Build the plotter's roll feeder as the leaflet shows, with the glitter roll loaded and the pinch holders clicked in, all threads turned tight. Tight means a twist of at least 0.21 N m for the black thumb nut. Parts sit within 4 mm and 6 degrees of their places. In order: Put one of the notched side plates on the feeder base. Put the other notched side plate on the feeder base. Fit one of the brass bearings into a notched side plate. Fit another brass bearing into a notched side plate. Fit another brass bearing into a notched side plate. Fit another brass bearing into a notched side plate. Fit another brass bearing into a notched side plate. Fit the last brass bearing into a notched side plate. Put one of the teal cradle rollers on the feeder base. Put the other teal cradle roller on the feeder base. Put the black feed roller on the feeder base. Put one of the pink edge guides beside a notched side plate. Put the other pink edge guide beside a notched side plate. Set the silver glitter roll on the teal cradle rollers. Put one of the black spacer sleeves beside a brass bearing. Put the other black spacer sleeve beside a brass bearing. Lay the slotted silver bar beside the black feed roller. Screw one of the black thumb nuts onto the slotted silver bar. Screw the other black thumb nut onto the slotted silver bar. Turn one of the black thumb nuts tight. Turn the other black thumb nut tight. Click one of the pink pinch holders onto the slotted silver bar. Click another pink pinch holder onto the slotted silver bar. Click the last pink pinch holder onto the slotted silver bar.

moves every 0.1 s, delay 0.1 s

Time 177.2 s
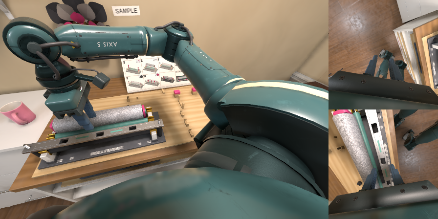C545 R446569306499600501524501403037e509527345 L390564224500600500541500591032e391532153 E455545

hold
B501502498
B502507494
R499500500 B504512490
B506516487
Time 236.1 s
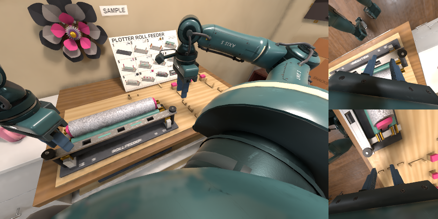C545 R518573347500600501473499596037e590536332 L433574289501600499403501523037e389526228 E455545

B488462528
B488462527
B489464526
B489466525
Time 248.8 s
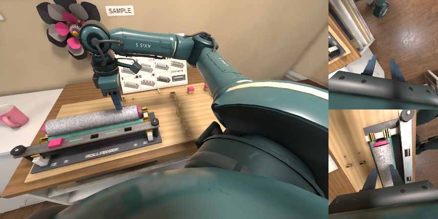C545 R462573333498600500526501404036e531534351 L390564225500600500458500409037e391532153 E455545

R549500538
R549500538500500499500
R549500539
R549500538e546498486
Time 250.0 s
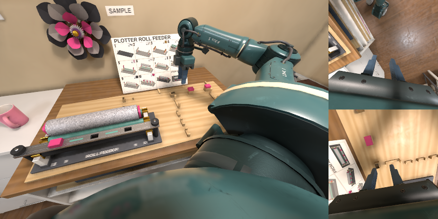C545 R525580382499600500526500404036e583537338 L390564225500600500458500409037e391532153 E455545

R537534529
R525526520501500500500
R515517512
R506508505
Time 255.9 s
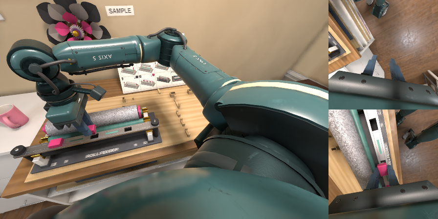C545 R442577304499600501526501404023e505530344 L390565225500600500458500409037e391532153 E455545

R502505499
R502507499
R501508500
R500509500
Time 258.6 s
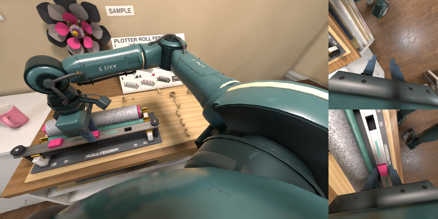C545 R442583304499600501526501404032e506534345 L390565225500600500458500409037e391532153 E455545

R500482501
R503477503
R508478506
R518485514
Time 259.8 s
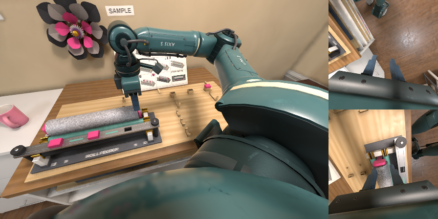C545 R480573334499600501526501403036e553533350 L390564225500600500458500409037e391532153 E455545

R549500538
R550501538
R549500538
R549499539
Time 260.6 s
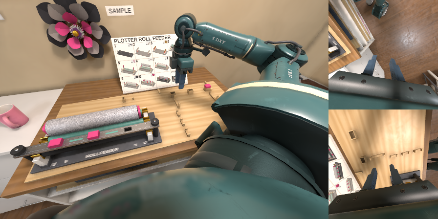C545 R520573365499600500525500403036e586537336 L390564225500600500458500409037e391532153 E455545

R549500538
R550505539
R549511538
R549521538
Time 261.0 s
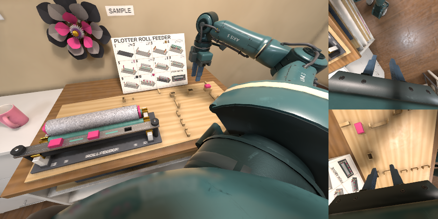C545 R541575381499600500525500403036e593537330 L390564225500600500458500409037e391532153 E455545

R548530538
R543535534
R536535529
R525527521
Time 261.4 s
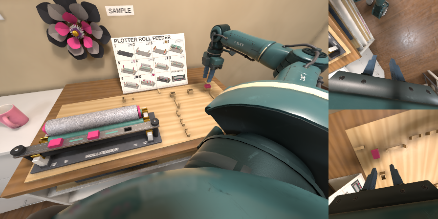C545 R560587396499600500525500403036e594537328 L390564225500600500458500409037e391532153 E455545

R515517513
R505508506
R501503502501500500500
hold
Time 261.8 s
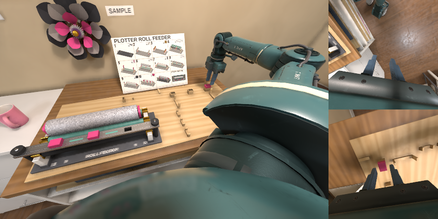C545 R566594401499600500525501403036e592538330 L390564225500600500458500409037e391532153 E455545

hold
R499500500
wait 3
R498508501
R497515501500499500500
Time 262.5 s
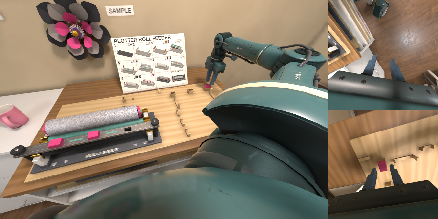C545 R566594401499600501525501403036e592538330 L390564225500600500458500409037e391532153 E455545

R498518501
R499516500
R499510500
hold
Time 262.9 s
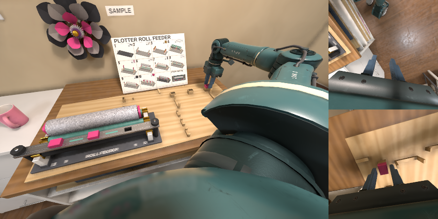C545 R565601401499600501526501403036e591538331 L390564225500600500458500409037e391532153 E455545

hold
R501500500500500500464
hold
hold
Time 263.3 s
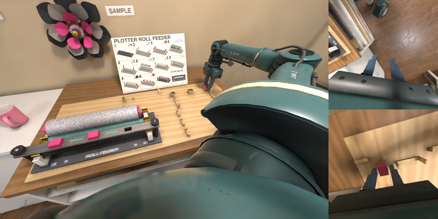C545 R565601402499600501526501403031e591538331 L390564225500600500458500409037e391532153 E455545

hold
hold
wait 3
R500494500
R500486500
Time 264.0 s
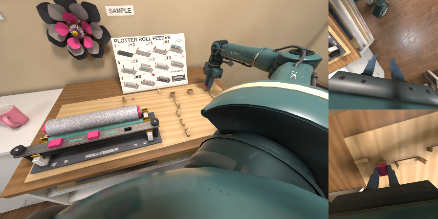C545 R565601402499600501526501403023e591538331 L390564225500600500458500409037e391532153 E455545

R500475500
R499465499
R495459496
R489459491
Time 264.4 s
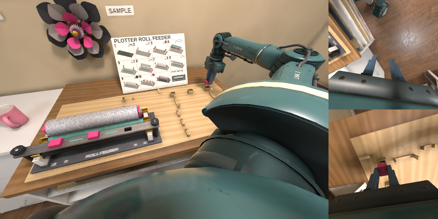C545 R565591401499600501526501403023e592537330 L390564225500600500458499409037e391532153 E455545

R479468481
R470478473
R462489465
R457496460
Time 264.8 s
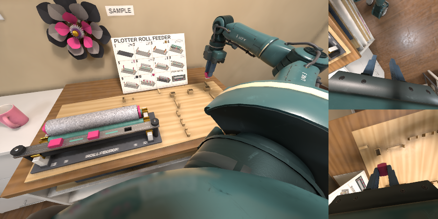C545 R557577394499600501526502403023e594537328 L390564225500600500458499409037e391532153 E455545

R454500458
R453501458
R453502457
R453502457
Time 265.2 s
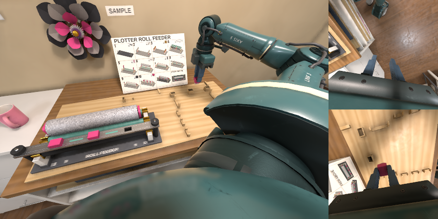C545 R536576374500600502526502403023e594536328 L390564225500600500458499409037e391532153 E455545

R453501457
R453501458
R453501458499500500500
R453501457e468501524 Le501500500
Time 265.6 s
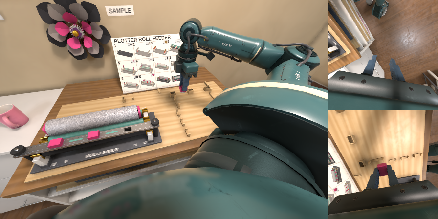C545 R519576359499600502526502403023e589537333 L390564225500600500458499409037e391532153 E455545

R453501458e463499524
R454500458
R454501457
R453500458
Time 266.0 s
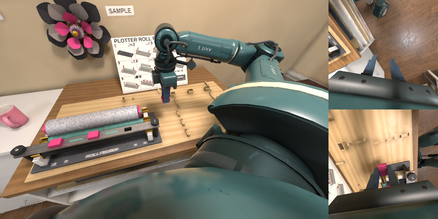C545 R499577340500600501526501403023e573538344 L390564225500600500458499409037e391532153 E455545

R453500458
R455500459e440497512 Le500500500
R460501463e445494507
R466500469e451496502
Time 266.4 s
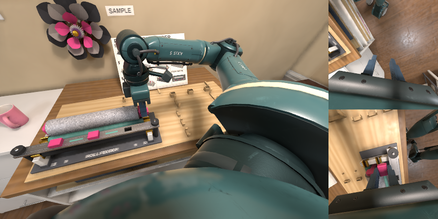C545 R480577322500600501526501403023e547538351 L390564225500600500458499409037e391532153 E455545

R476500479
R486500487
R494500494
hold
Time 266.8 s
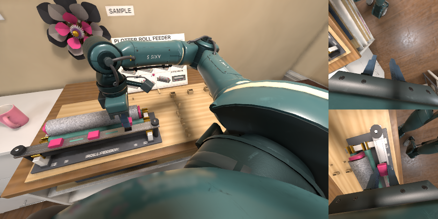C545 R469577312500600501526501403023e531537352 L390565225500600500458499409037e391532153 E455545

hold
hold
R500500500
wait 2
R500503500
R501505499499499500500
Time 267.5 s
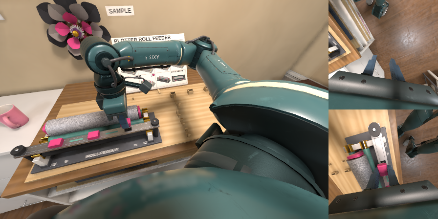C545 R468577312499600501526501403023e531537351 L390565225500600500458500409037e391532153 E455545

R501507499
R500508500
R500509500
R500510500
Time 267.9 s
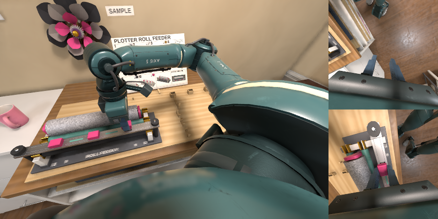C545 R468580311500600500527500404023e531538352 L390565225500600500458500409037e391532153 E455545

R500511500
R501513500500500500500
R501511500
R501512500
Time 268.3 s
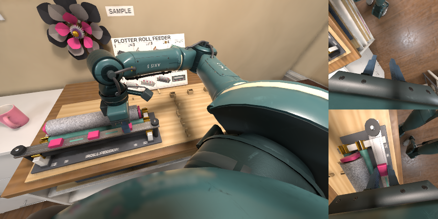C545 R468584312499600501527501404023e532541352 L390565225500600500458500409037e391532153 E455545

R500509500
hold
R500506500
R500503500
R500501500
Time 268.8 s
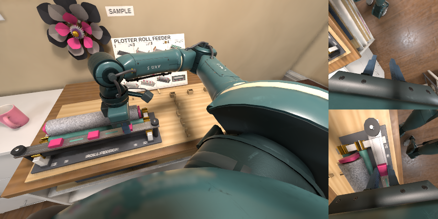C545 R468584312499600501527501404023e532541352 L390565225500600500458500409037e391532153 E455545

R500498500
hold
hold
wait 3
R500498500500500500510
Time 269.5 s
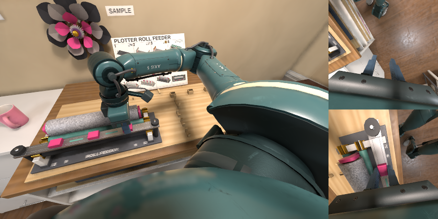C545 R469584311499600500527500404023e532541351 L390565225500600500458499409037e391532153 E455545

R500498500500500500509
hold
hold
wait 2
R500495500
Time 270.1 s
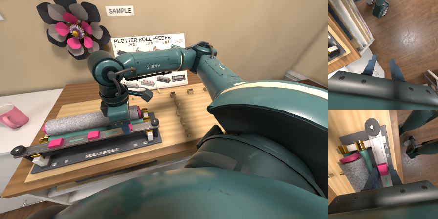C545 R468584311499600500527501404032e532540352 L390565225500600500458500409037e391532153 E455545

R501488500
R504477503
R509468507
R518464515e522481500
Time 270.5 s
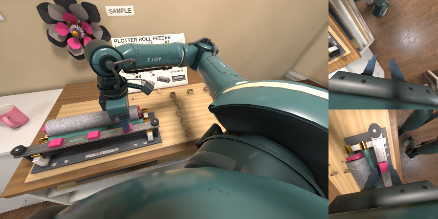C545 R470575313499600500527501404032e533536352 L390565225500600500458500409037e391532153 E455545

R528464523500500500538e537477498
R534470527e545483496
R533480526e541492494
R525495520
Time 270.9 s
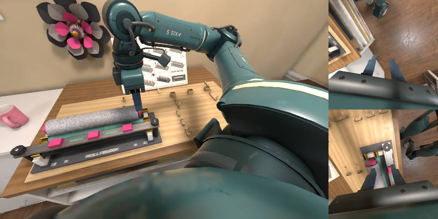C545 R482563322499600500527501404046e546530351 L390564225500600500458500409037e391532153 E455545

R516507513
R508508506
R502503502
hold
